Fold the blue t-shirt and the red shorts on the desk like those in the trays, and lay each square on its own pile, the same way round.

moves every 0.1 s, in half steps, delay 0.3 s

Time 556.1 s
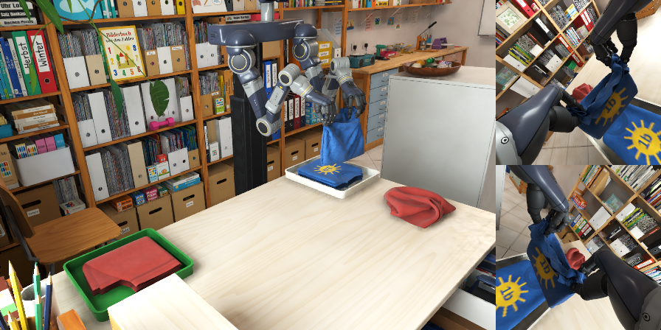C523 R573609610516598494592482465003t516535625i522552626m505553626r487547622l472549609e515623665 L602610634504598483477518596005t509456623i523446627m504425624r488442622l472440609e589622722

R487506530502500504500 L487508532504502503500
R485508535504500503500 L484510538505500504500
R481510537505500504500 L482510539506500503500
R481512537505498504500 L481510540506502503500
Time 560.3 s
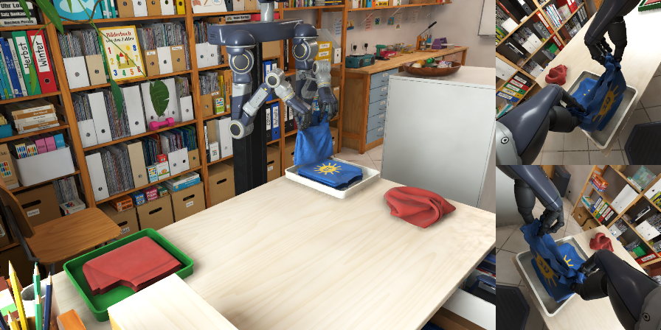C523 R553622640500599513593505465003t516535625i522552626m505553626r487547622l472549609e482628671 L578622668487599501475496597005t509456623i523446627m504426624r488442621l472440609e562628744

R507526492505500504500 L511524487505502504500
R507524492505500504500 L514524483505500504500
R506522490505500504500 L514522483504500503500
R508520489 L513518486504502503500
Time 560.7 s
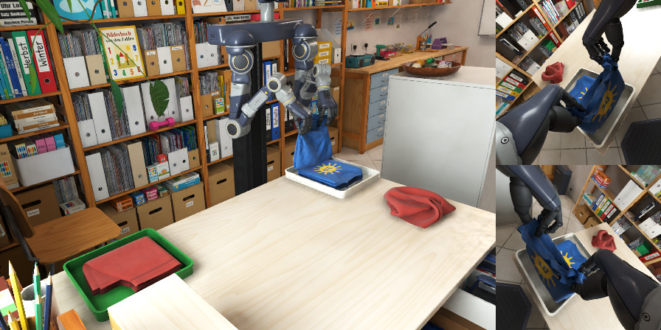C523 R553626639497599515593508465003t516535625i522552626m505553626r487547622l472549609e480628671 L578626667485599504476492597005t509456623i523446627m504426624r488442621l472440609e560628746

R510518488502500504500 L513518486504502503500
R510518488502500504500 L514518483
R511518487502500504500 L516516483502502504500
R510518485502500504500 L514516483502502504500
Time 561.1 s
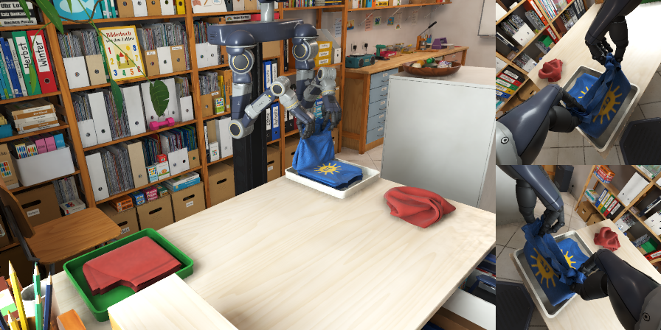C523 R555630637495598518593511465003t516535625i522552626m505553626r487547622l472549609e483628671 L582630664482598507476489596005t509456623i523447627m504426624r488442621l472440609e564628743

R510516485502500504500 L514516483503500501500
R510516485502500504500 L514516483504500503500
R511518487504500503500 L515518485
R511518487 L515518485502502504500
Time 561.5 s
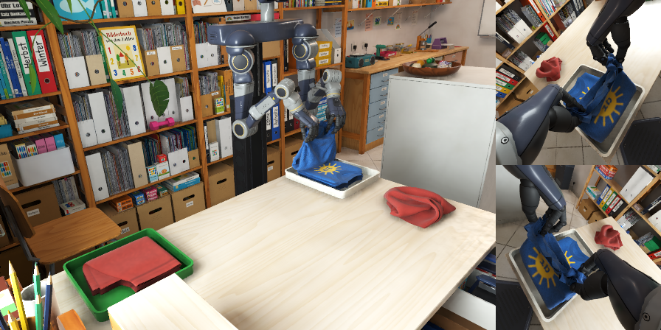C523 R558633633493598520593514466003t516535625i522552626m505553626r487547621l472549609e489628671 L585633659480598509476486596005t509456623i523447627m504426624r488442621l472440609e568628739

R511520487502500504500 L512518484504502503500
R510520485503500505500e561492495 L513520486504502503500
R510522485e559490496 L513522486504502503500
R510522488504500503500e553492492 L513522486504502503500
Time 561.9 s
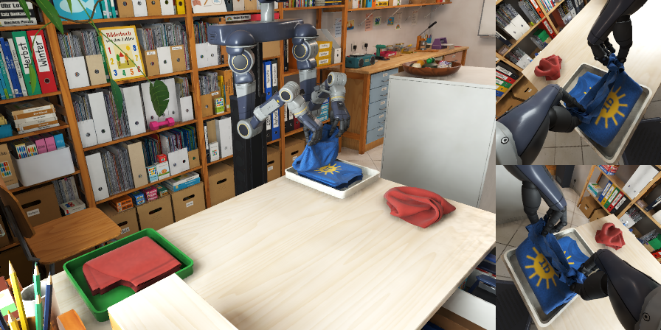C523 R561635630491597523593517466003t516535625i522552626m505553626r487547621l472549609e494628670 L589635655478597511476483596005t509456623i523447627m504426624r488442621l472440609e572628736

R510522488505502504500 L511520487502500504500
R510522488503500505500 L510520488503500505500
R508522489502500504500 L510520488504502503500
R506518490501500502500 L507518492503502501500
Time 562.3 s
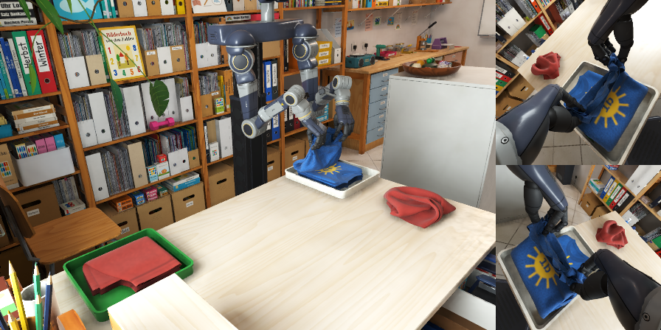C523 R564638627489596525592519466003t516535625i522552626m505553626r487547621l472549609e499627670 L592638652477596514477480595005t509456623i523447627m504426624r488442621l472440609e576627733

R503516494501500502500 L504514495501502502500
R501512497501500502500 L501512497501502502500
L500508500
hold
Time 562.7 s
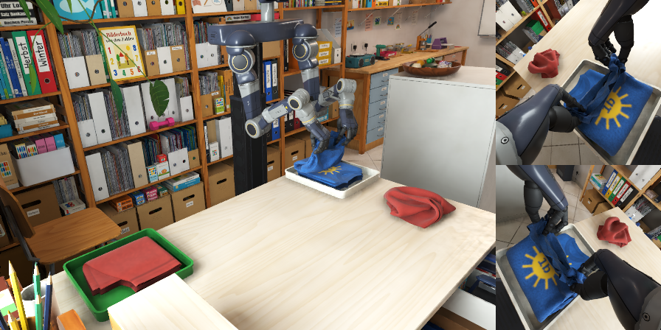C523 R567642624486595528591523467002t516535625i522552626m505553626r487547621l472549609e503626669 L594642649474595517477477595005t509456623i523447627m504426624r488442621l472440609e578626731

R496506502
hold
hold
hold
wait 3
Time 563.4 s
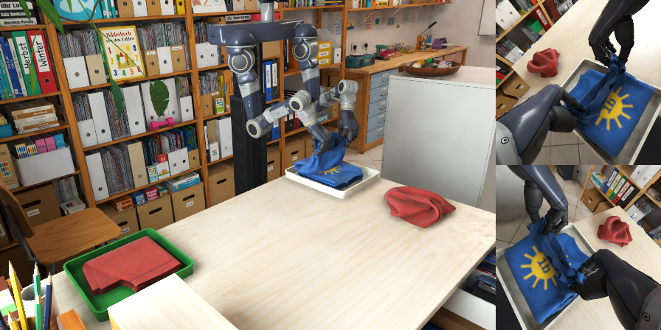C523 R567643623486595528591524467002t516535625i522552626m505553626r487547621l472549609e504626669 L595643648473595518478476595005t508456623i523447627m504426624r488442621l472440609e579626731

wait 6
R498508501501500502500 L498508501
R501512497 L502510499501502502500
R505516493502500504500 L506514494504502503500
R506518490505500504500 L509518491505500504500
R508520489505500504500 L510520490505500504500
R510522488505500504500 L510522490505502504500
R510522488505500504500 L510522490505502504500
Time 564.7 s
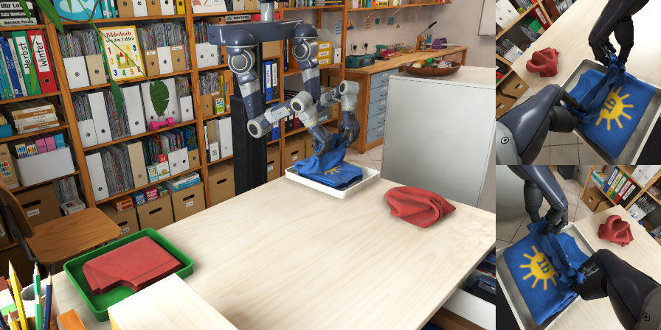C523 R568644622484594529591525467002t516535625i522552626m505553626r487547621l472549609e506626668 L596644647472594519478475594005t508456623i523447627m504426624r488442621l472440609e580626730

R509524486505500504500 L510522490506502506500
R509524486506500506500 L511522487506502506500
R509524486506500506500 L511524487506500506500
R510524488506500506500 L512524489505500504500
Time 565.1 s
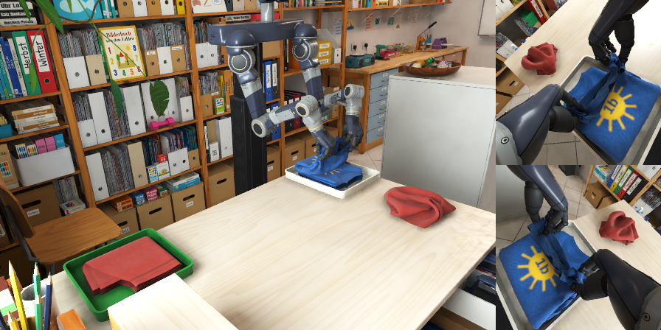C523 R571648619481592533590530468002t516535625i522552626m505553626r487547621l472549609e510624666 L599648644469592523479470593005t508456623i523447627m504426624r488442621l472440609e583624727

R508526489506500506500 L510524490505502504500
R508526489506500506500 L509524491506502506500e540474465
R508524489506500506500 L510524490506500508500
R507526487506502508500 L511524492508500507500
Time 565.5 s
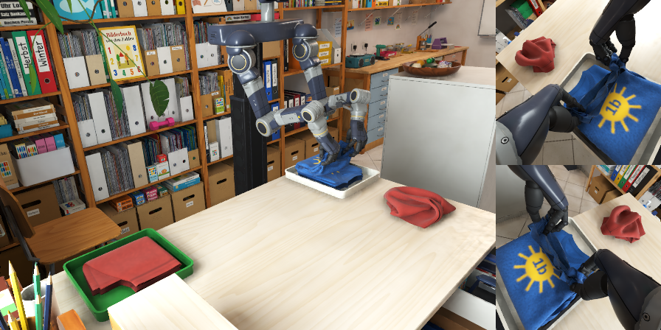C523 R573652616478590538589535470002t516535625i522552626m505553626r487547621l472549609e515622664 L602652641465590527480465592005t508456623i523447627m504426624r488442621l472440609e587623723

R508526489506502508500 L509526491507502505500
R508526489506500508500 L509526491506502506500
R506526490506500506500 L510526493506500508500
R504524491506500506500 L508524494506500508500
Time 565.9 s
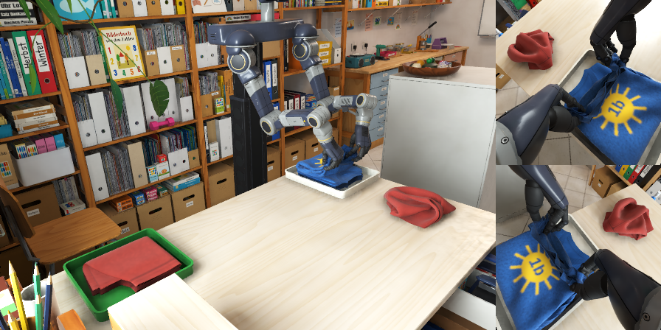C523 R576656613473587543587541472002t516535625i522552626m505553626r487547621l472549609e520620660 L604656639461586532482459589005t508456623i523447627m504426624r488442621l472440609e591620719

R502524492506500506500 L506522494506502506500
R502520495505500504500 L505518497505502504500
R501516497502500504500 L503514501
R497510499501500502500 L499510503501502502500m500501500r500501500l500501500
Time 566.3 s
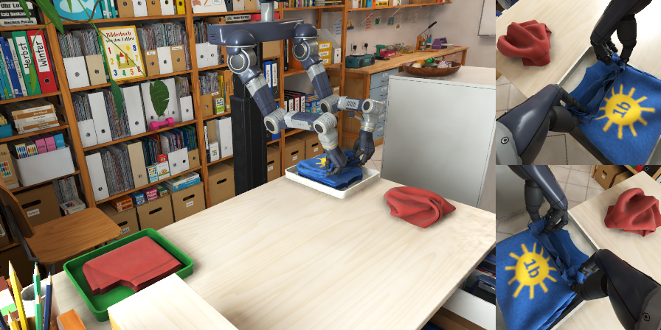C523 R578660611469583547585546474002t516535625i522552626m505553626r487547621l472549609e524617657 L607660636456582536484453587005t508456623i523447627m504426624r488442621l472440609e595617715

Lm500501500
hold
L497508506
hold
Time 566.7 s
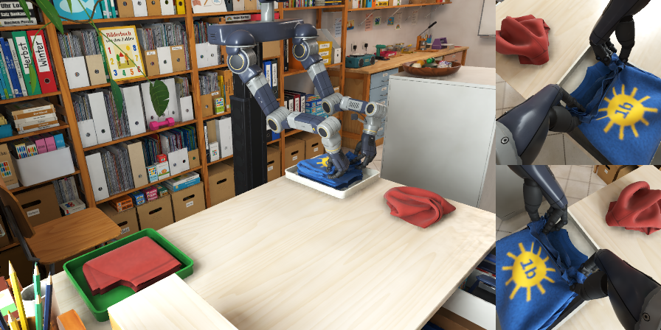C523 R579662610467581549584549475002t516535626i522552626m505553626r487547621l472549609e526615654 L608662635455581538485451586005t508456623i523447627m504427624r488442621l472440609e596615712

hold
Ri497479490 L497506506500500500500t510470485
R495504503t502526489i498487495m500497497r500506501l499505501 Lt509480491i497514494m500502500r500497500l500497500
Rt500506496i499504499m499508499r499514501l499515502 L498506505t507502498i498498498m500503501r500492500l500492500
R495502503t499491499i499514500m500511499r500521500l500521501 L498504505t506517501i498488499m500504502r500491500l501490500
Rt499488500i499516500m500513500 Lt506520501i498484499r500490500l501492500
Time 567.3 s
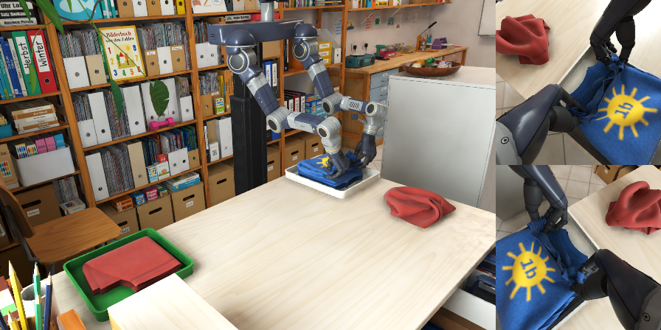C523 R579662609467581550584549475002t516535625i522552626m505553626r487547621l472549609e526615654 L608662635455580539485451586005t508457623i523447627m504427624r488443622l472441609e596615712

R497502504t499486500i499515498m500511500l501507499 L494502506497502499500t504518501i498486499r500494500l500494500
Rt500494500i500506499m500506501r500504500l501503499 Lt501507500i499493499
R498500505497500499500t500499500i500500499 L496500505t500501500i499499500
R497500504 L496498502499500498500t499498500
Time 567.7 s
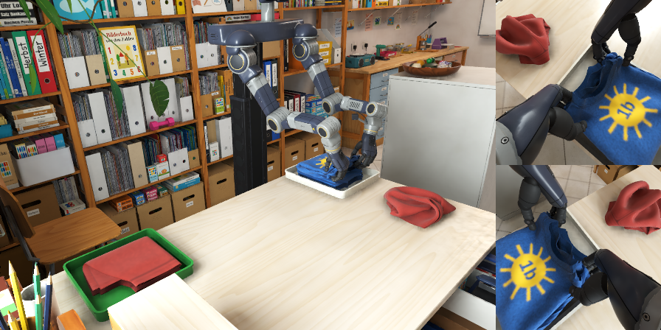C523 R579662609467581549584549475025t515527624i521567626m504566625r487568622l472570610e526616654 L608662635455580539486451586026t515473624i522433626m504431626r488432621l473431609e596615712

R499502503499500498500m500499500 Li500501500
R499502503499500498500t500501500 L497500504497500499500
R499500503 L497500504
R499500503499500498500 L499500503499500498500
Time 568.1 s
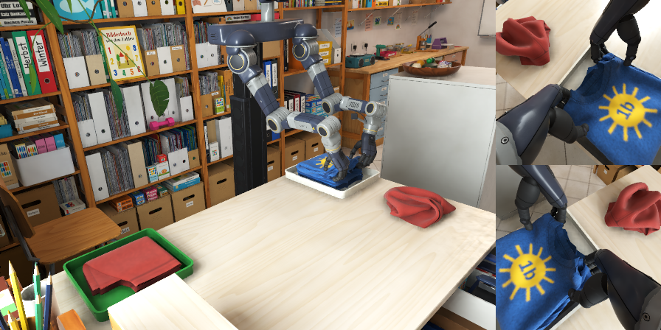C523 R579662609467581548584548475031t515524624i521570625m504570626r487570622l472571609e526616654 L608662635456581538485452586031t515477624i521430625m504431626r488430621l472428609e596615713

R498500501 L499500503499500498500
R500500500496502497500 L498500501496500497500
R502500499 L500500500
R504500498495500496500 L504500498498500496500
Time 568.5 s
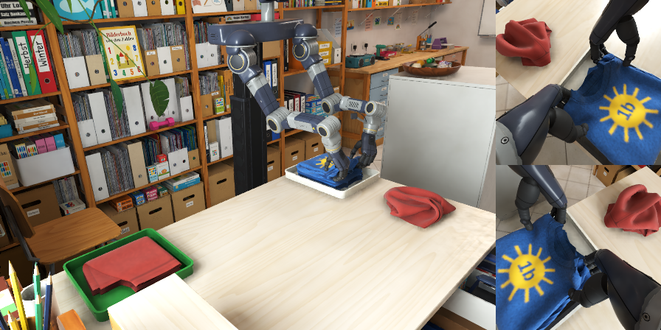C523 R580662609468582547584547475030t515524624i521569625m504569626r487570622l472571609e526616654 L608662634456582537485453587030t515476624i521430625m504431626r488430621l472428609e596616713

R504500495495500496500 L506500494495500496500
R505502493494500494500 L508500494494502494500
R508500489494500494500 L510500493494500492500
R510500488493500495500 L510500490492500493500
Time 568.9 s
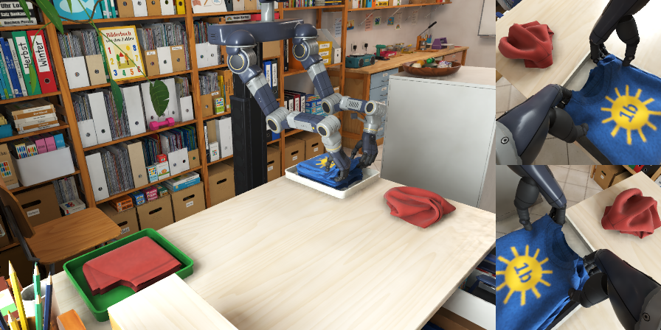C523 R581662607470584545585545473030t515524624i521569625m504569626r487570622l472571609e526616654 L609661633457583535484455588030t515476624i521430625m504431626r488430621l472428609e596616713

R511500487492500493500 L510500488492500493500
R510500490491500491500 L511500487492500493500
R510500490494502492500 L510500490492500493500
R504500495495502496500 L506500494
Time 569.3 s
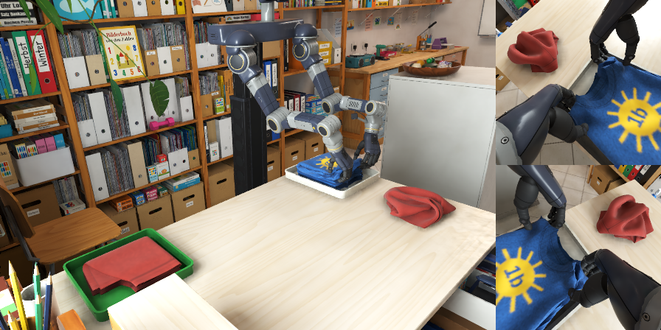C523 R583662604474587541587540471030t515524624i521569625m504569626r487570622l472571609e526616654 L612661630462587530482461590030t515476624i521430625m504431626r488430621l472428609e596615713

hold
R497502504
hold
hold
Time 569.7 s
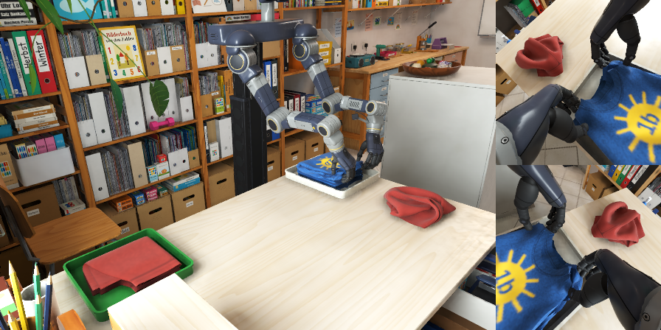C523 R586662601478590537589534469030t515524624i521569625m504569626r487570622l472571609e526616654 L615661627465590526480466592031t515476624i521430625m504431626r488430621l472428609e596615713

hold
R495500503
L496500505
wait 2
R500502500499500498500 L500500500499502498500
R504502495498500496500 L504500495496502497500
R510500490495500496500 L507500492495500496500
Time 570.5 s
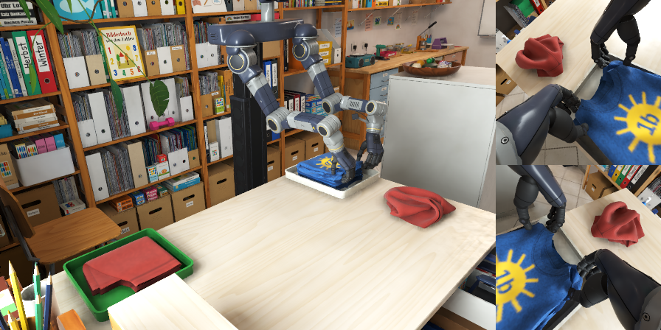C523 R585662601478590537589534469030t515524624i521569625m504569626r487570622l472571609e526616654 L615661627465590526480466592030t515476624i521430625m504431626r488430621l472428609e596615713

R516500487493500495500 L510500490494500494500
R517502484492500493500 L513500486491500491500
R517502482491500491500 L515500485491500491500
R515500481491500491500e528474471 L515498485491500491500
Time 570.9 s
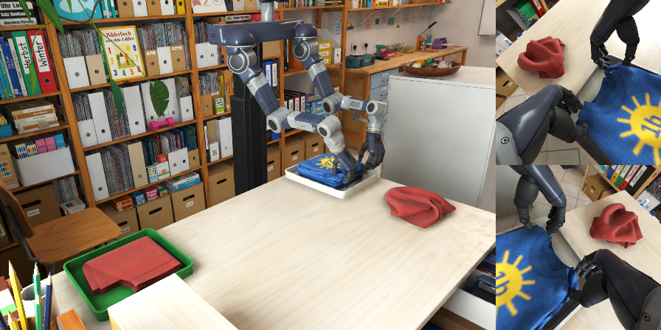C523 R587662600479591536589533469030t515524624i521569625m504569626r487570622l472571609e526615653 L616661626466591525480467592030t515476624i521430625m504431626r488430621l472428609e597615712

R514500483490502490500 L516498487490500490500
R513498486490502490500 L514496488488500490500
R510494488488500490500 L513494491488500490500
R506486486488500490500 L512488493488500490500
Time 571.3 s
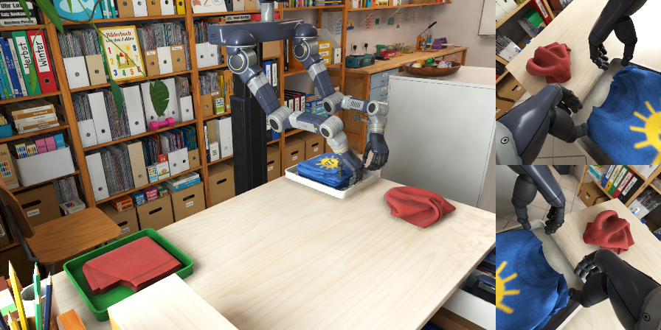C523 R591662595484594530591526468030t515524624i521569625m504569626r487570622l472571609e528614652 L619661622471594520478474594030t515476624i521430625m504431626r488430621l472428609e597614711

R503478485490500490500 L513482495490502490500
R500470484490500490500 L514474497490500490500
R497468486488500490500 L512472498488500490500
R494468489490500490500 L509472500488500490500
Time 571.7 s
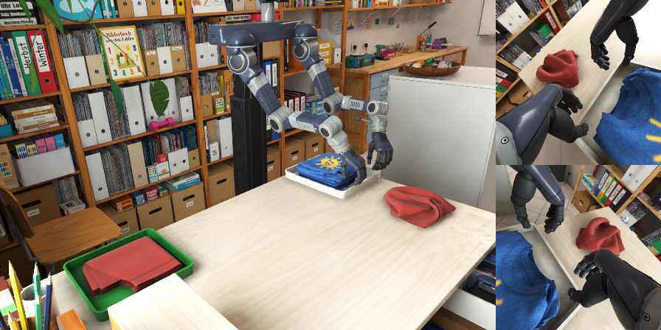C523 R595661591490597522592517466030t515524624i521569625m504569626r487570622l472571609e528614653 L624660618478597511477484596030t515476624i521430625m504431626r488430621l472428609e597615712

R492470493491502491500 L508472502491500491500
R489472492491502491500 L506472503491500491500
R489472492491500491500 L505474504491500491500
R487472493492500493500 L505474504492500493500
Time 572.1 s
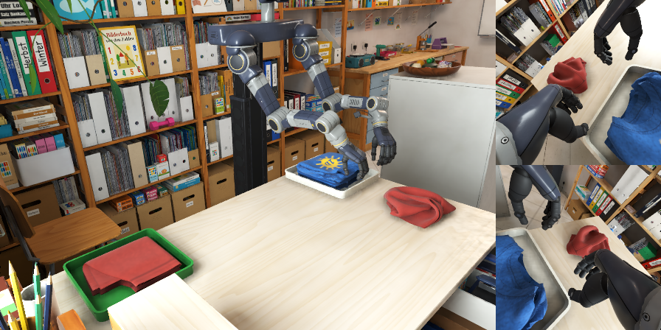C523 R595654586499599513594506465030t515524624i521569625m504569626r487570622l472571609e526615653 L628654616487599502476495597030t515476624i521430625m504431626r488430621l472428609e596616714

R487472493492500493500 L505472504492502493500
R487472493494500492500 L505472504492502493500
R487472493494500492500 L503472505494500492500
R485472492493500495500 L503472505494500492500
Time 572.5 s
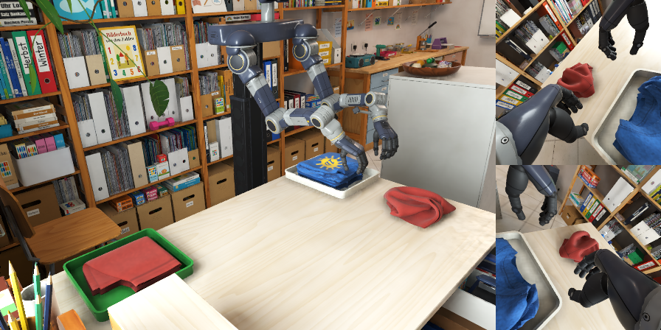C523 R594647584505600506593498464030t515524624i521569625m504569626r487570622l472571609e525617654 L630648616492600495475503597030t515476624i521430625m504431626r488430621l472428609e596617716

R485474492493500495500 L501472506493500495500
R486476494494500494500 L501474506494500497500
R488480495495500496500 L501478506495500496500
R491484496 L500484504
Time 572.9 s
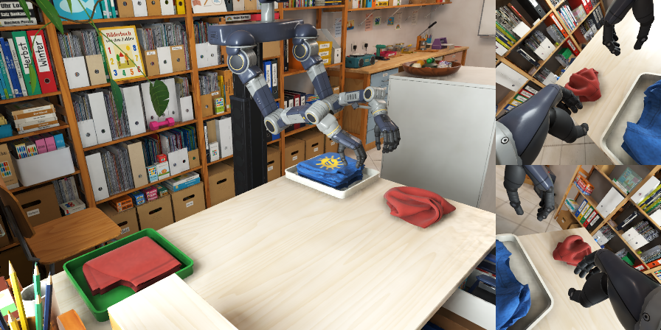C523 R592641581510599500593491465030t515524624i521569625m504569626r487570622l472571609e523617654 L632641616498599490476510597030t515476624i521430625m504431626r488430621l472428609e595618717

R493488499499502498500 L497490504499500498500
R494496501 L497494504
hold
hold
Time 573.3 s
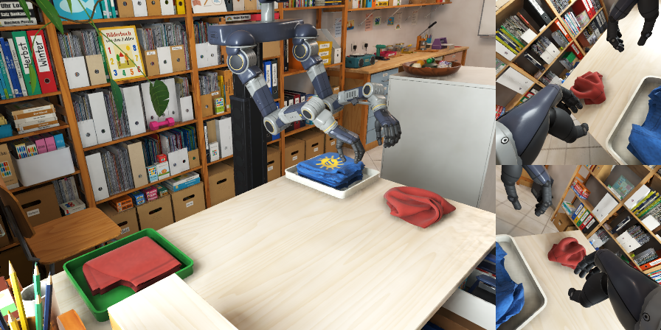C523 R590636579513599497593487466030t515524624i521569625m504569626r487570622l472571609e523618654 L633636617501599486476514596030t515476624i521430625m504431626r488430621l472428609e595618718

hold
B501496500
B504486500
B509473500
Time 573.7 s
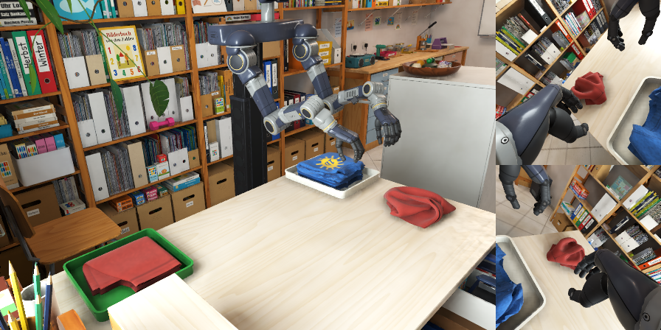C523 R589635579513599496593486465030t515524624i521569625m504569626r487570622l472571609e523618654 L633635617501599486476514596030t515476624i521430625m504431626r488430621l472428609e595618718

B514460501
B517450501
B518445501
R496500502 L494500501 B518445501
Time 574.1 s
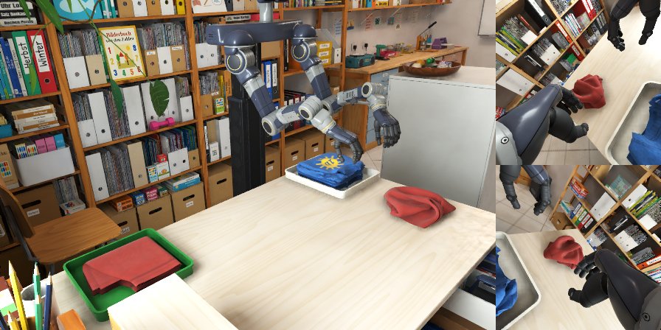C523 R587635575513599496593486465030t515524624i521569625m504569626r487570622l472571609e520618649 L631635613501599485476515596030t515476624i521430625m504431626r488430621l472428609e592618713

B517449501
B514457500
B511469500
B506483500
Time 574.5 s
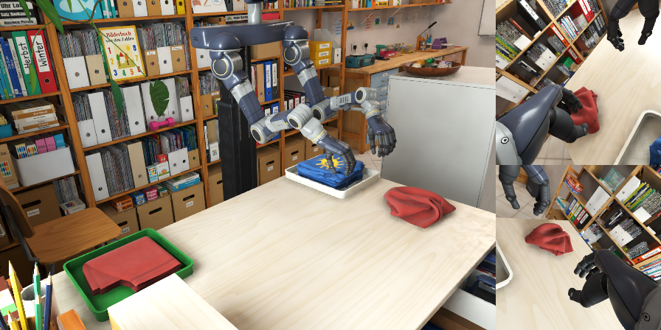C523 R574635550514599497593486465030t515524624i521569625m504569626r487570622l472571609e509618627 L617635588501599486476514596030t515476624i521430625m504431626r488430621l472428609e581618692

B504494500
B510495500
B522489501
R499506494500500500500 B534482501
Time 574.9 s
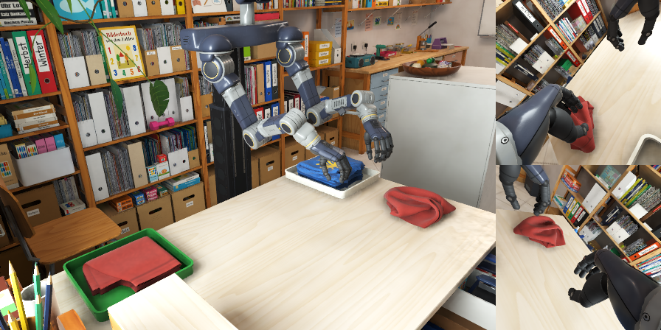C523 R568636538514599497593486465030t515524624i521569625m504569626r487570622l472571609e502618614 L611635576501599486476514596030t515476624i521430625m504431626r488430621l472428609e574618679

R496512484 B540478500
B542477500
B538480500
B530484500
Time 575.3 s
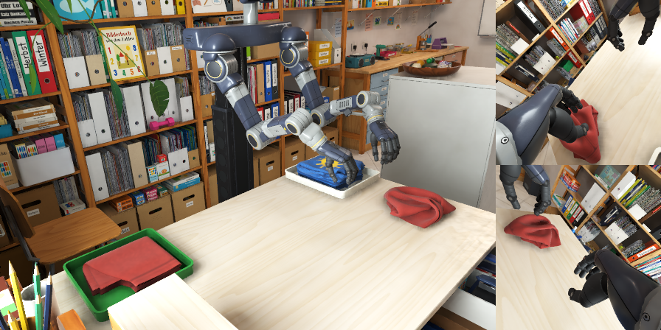C523 R572635529513599496593486466030t515524624i521569625m504569626r487570622l472571609e505617605 L615635567501599485476515596030t515476624i521430625m504431626r488430621l472428609e577618669

B517490499
B506497500
hold
L507506492500500500500
